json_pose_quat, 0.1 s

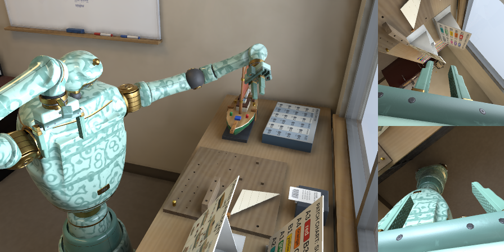R 303 -199 1279, 0 0 -100, 0 -100 0, 110. L 515 535 1220, 49 -72 -50, 70 -2 71, 30. Base. Camera 1083 -614 1800, -54 67 -50, 78 62 -1
{"right": {"position": [0.303, -0.199, 1.279], "rotation": [0.001, 1.000, 0.000, 0.000], "gripper": 0.110}, "left": {"position": [0.515, 0.535, 1.220], "rotation": [0.500, 0.715, 0.488, -0.001], "gripper": 0.030}, "base": [0.000, 0.000, 0.000]}

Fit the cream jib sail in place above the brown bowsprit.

{"right": {"position": [0.303, -0.199, 1.278]}, "left": {"position": [0.515, 0.534, 1.220]}, "base": [0.022, 0.006, -0.116]}
